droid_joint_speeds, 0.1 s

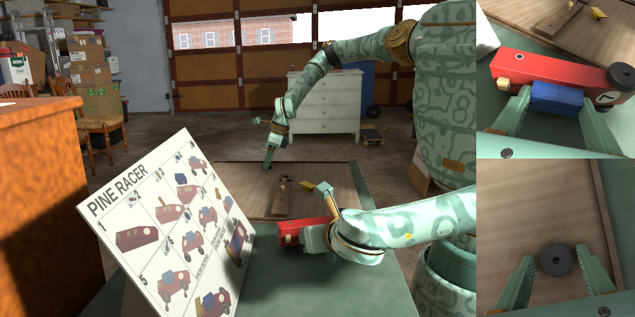R joints 48 87 -73 107 69 -56 -96, 409 -521 761, 29 -17 -94, -54 -84 -1, 48. L joints 65 16 -67 46 146 -83 106, 554 22 781, -19 -85 -48, -97 22 0, 54. Torso joints 269. Base. Camera 939 605 1175, -34 -89 -30, -93 37 -6

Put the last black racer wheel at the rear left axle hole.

[0.00, -0.01, 0.00, -0.02, 0.01, 0.00, -0.01, 0.56, 0.00, 0.00, 0.00, 0.00, 0.00, 0.00, 0.00, 0.60, 0.000, 0.000, 0.000, 0.00]
